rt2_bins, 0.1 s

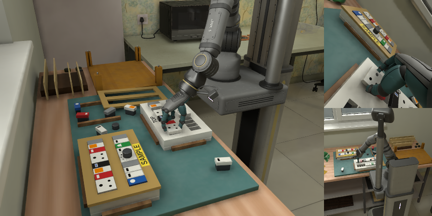R 398 268 870, 1 1 -100, 100 0 1, 23, tips 13 14 104, 12 63 105, 5 37 53. Base. Camera 681 949 1321, -30 -83 -46, -94 34 0

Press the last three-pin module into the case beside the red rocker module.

0 128 128 128 128 128 128 229 128 128 128 128 128 128 128 128 128 128 128 128
